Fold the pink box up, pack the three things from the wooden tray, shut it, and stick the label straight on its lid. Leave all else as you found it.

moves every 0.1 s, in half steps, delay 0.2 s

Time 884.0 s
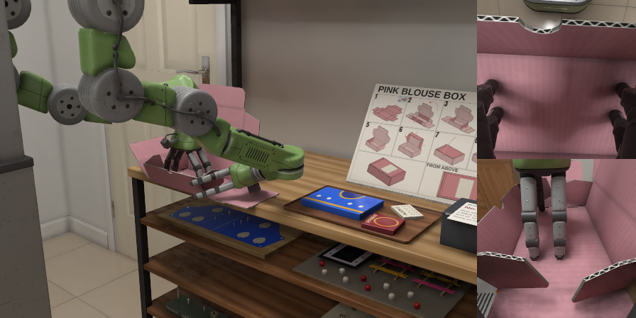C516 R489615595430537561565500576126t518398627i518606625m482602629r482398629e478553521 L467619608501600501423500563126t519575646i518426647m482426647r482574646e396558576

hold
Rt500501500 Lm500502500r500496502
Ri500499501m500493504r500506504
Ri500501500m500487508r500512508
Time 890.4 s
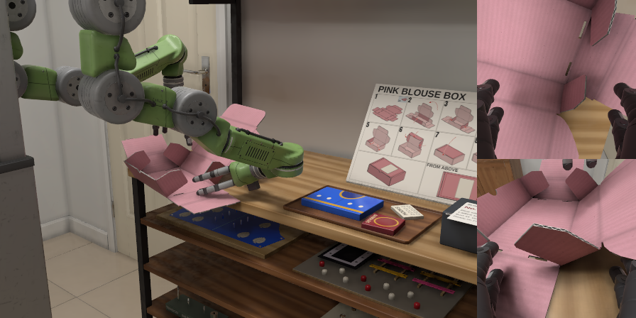C516 R489615596430538560565500576126t518426646i518574646m482574647r482425646e477553521 L456593636499600507424495565126t518574646i518426647m482426647r482574647e397548585

Ri500499501 L414492512484490506500
L399494516481488506500
Ri500499500 L397496519479488505500e469490510
L400498526479490503500e470496516
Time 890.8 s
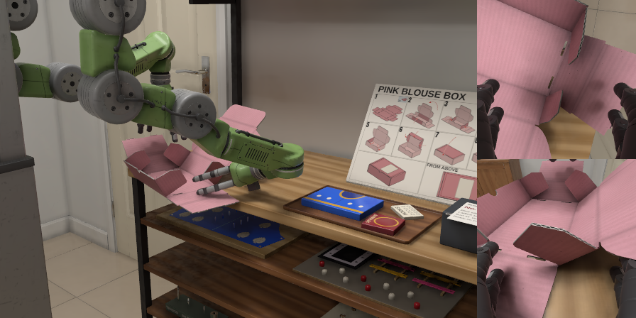C516 R489615596430537561565500576126t518426646i518574647m482574647r482425646e477554520 L440592638496600497420498560126t518574646i518426647m482426647r482574647e390545585

Re502500501 L403500533479492498500e472490520
L404506538480494494500
L407514540481494492500
L416528544483498489500
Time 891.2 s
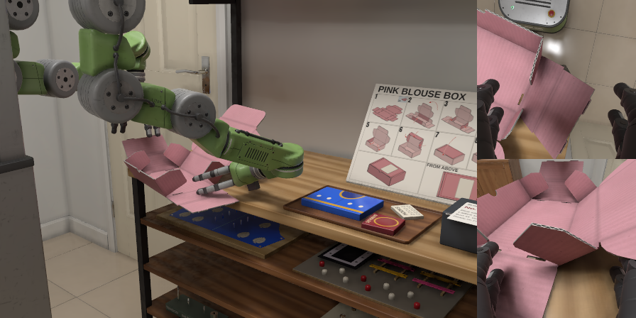C516 R489615596430537561565500576126t518426646i518573647m482574647r482425646e477554520 L420592644498598482416508554126t518574646i518426647m482426647r482574647e384543589

Ri500500499 L430546549486502485500
L454558539489502488500e487520540
Ri500501499 L478560521494502491500e494520523
L493560507499504494500e498524511
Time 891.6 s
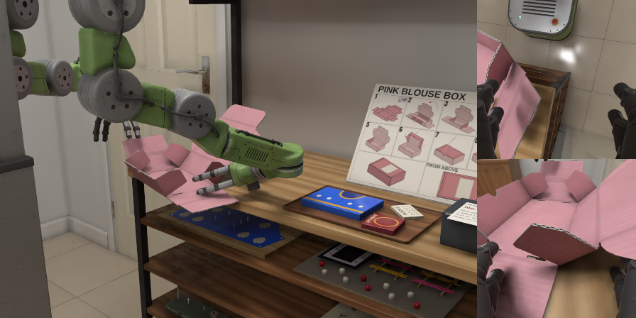C516 R489615596430537561566500576126t518426646i518573646m482574647r482425646e477554520 L406600653508595471418523552126t518574646i518426647m482426647r482574647e380545598

R499498497i500501500 L500558500501504496500
L511526488499502494500
L525484471496500492500
L538462458492498490500
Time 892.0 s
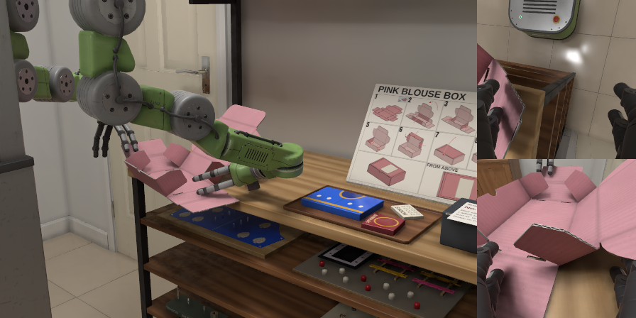C516 R489615596430537561566500576126t518426646i518574646m482574647r482425646e476555520 L406611654511594468420527553126t518574646i518426647m482426647r482574647e379549599

L544464450492498490500
Ri500500501 L549476446491498489500
Re502498501 L552488446491498489500e504502476
L552498446490498490500e504508476
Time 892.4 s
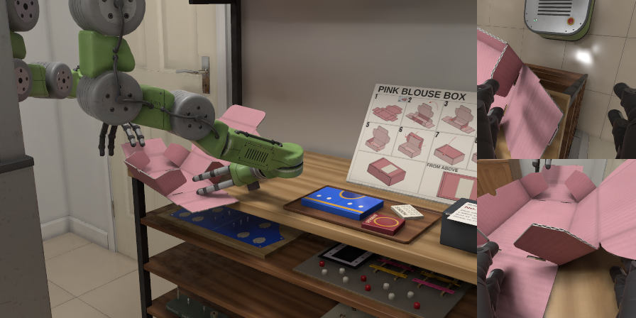C516 R489615596430537561565500576126t518426646i518575646m482574647r482425646e476555520 L415604644518592464421535551126t518574646i518426647m482426647r482574647e380545593

L549506446490498490500e503508478
Ri500499500 L534506460493498493500e501506484
L515502481
Ri500499500
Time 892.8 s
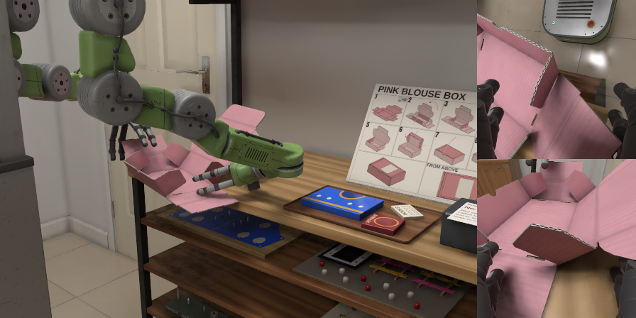C516 R489615596430537561565500576126t518426646i518575647m482574647r482425646e477555520 L425605634524588459423543547126t518574646i518426647m482426647r482574647e380547589

hold
hold
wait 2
R498496496r500501501 L498500499
hold
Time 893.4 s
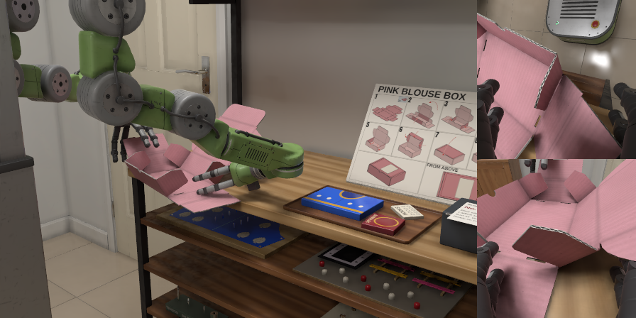C516 R489615596430537561566500576126t518426646i518574647m482574647r482425646e476555520 L425605634524588459423543547126t518574646i518426647m482426647r482574646e380547588

Ri500500499
hold
hold
Rt500497499i500505498m500503498r500496498 L488480514513504506500
Rt500491495i500512494m500509495r500491494 L479460527525510513500
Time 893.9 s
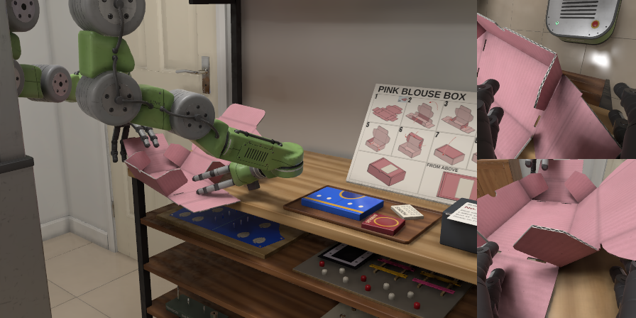C516 R489615596430537561565500576126t518426646i518573646m482574647r482426647e476555520 L425605634524588459423543547126t518574646i518426647m482426647r482574646e380547589

Rt500486491i500518488m500514491r500486490 L485452526530512516500
Rt500483488i500523483m500517488r500483488 L495456518529512518500
Rt500483486i500525480m500519487r500480487 L505458513529512518500
Rt500488489i500522482m500515490r500485490 L513460506529512518500
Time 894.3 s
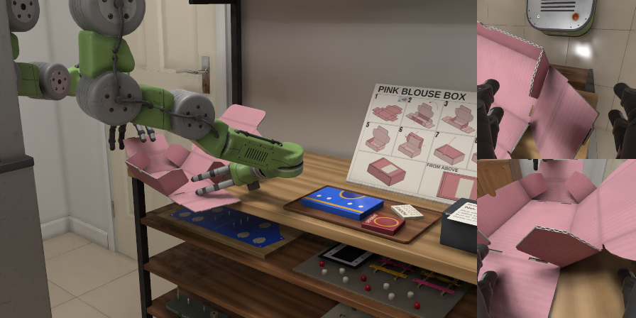C516 R489615596430537561565500576126t518411637i518591635m482587639r482413638e476555520 L422597639512596475424525559126t518574646i518426647m482426647r482574647e381545586

Rt500494494i500512491r500491494 L525466495528512516500
Ri500501499m500504497 L537474482524512514500
Ri500493506 L556482464521512512500
L571490449519512511500
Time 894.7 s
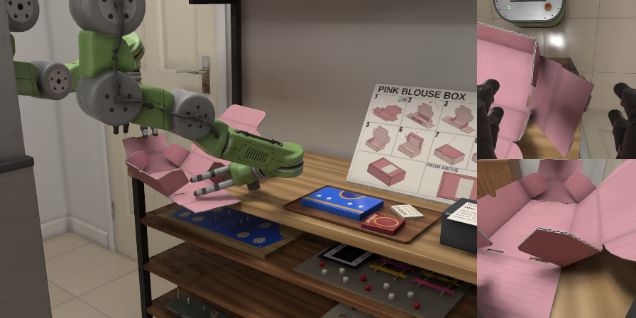C516 R489615596430537561565500576126t518400627i518605627m482601630r482399629e476555520 L427590640499600494427504569126t518574646i518426647m482426647r482574647e383544582

L577496441515514510500
L575504440512514508500
L570526444503512499500
L562546448494512491500
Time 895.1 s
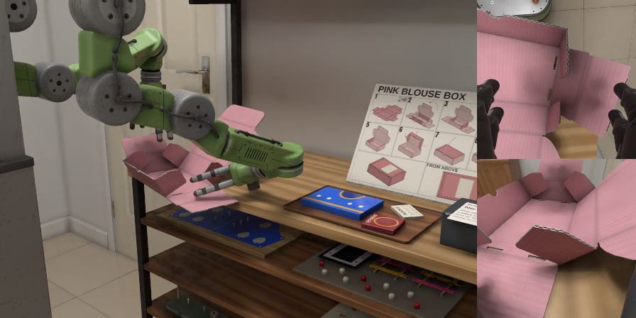C516 R489615596430537561565500576126t518400627i518599633m482601630r482398629e476555520 L440589630492600505434491574126t518574646i518426647m482426647r482574647e387545579

L557556449487512487500
L552554453487510487500
L533534469492506490500
hold
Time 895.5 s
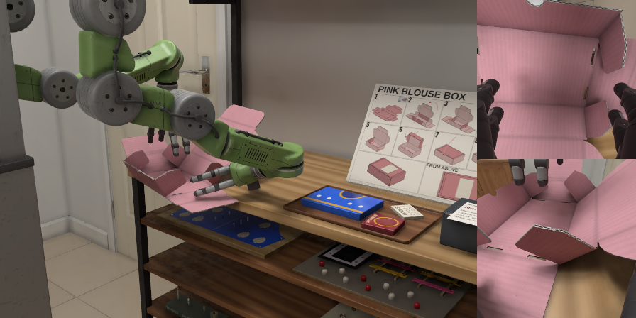C516 R489615596430537561565500576126t518400627i518598633m482601630r482398629e476555520 L455600618498600501441498580126t518574646i518426647m482426647r482574647e391549577

L498500499
hold
hold
hold
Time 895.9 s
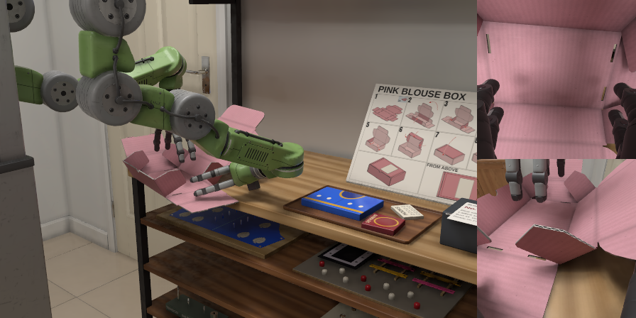C516 R489615596430537561565500576126t518400627i518598633m482601630r482398629e476555520 L457601617500600500441500581126t518574646i518426647m482426647r482574647e391550577

Ri500505494
Ri500505495
Ri500504496
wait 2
R506496485493502493500e485504487 L498540503500504500500e502502501
R513494467486506485500i500505495e470506472 L500578507500508500500
R517494458484508481500i500504495e464502468 L502584508500508500500
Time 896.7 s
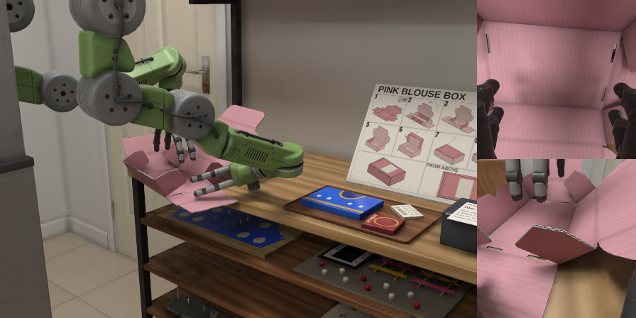C516 R489615595430538561566500576126t518400627i518598633m482601630r482398629e475555519 L457602617500600500441500581126t518574646i518426647m482426647r482574647e391550577

R514496461485506483500 L506564509
R509496477491504489500 L510536510501502498500
R505498493496500495500 L515514510501500498500
R512500503495494497500 L524500507501494498500
